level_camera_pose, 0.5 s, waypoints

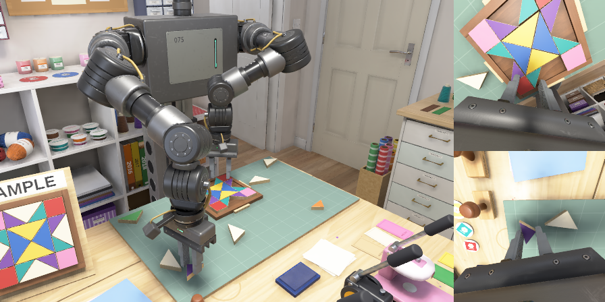R -80 548 584, 0 100 -1, -79 1 62, 26. L -22 549 999, 0 100 -1, -99 0 11, 40. Base. Camera 604, 0 42 91, 100 0 0
R480637396500600499421501562026 L495637500500600499401500511040 B500500500

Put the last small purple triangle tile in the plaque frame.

R481635428500600500400500495020 L509637514500600500404500529049
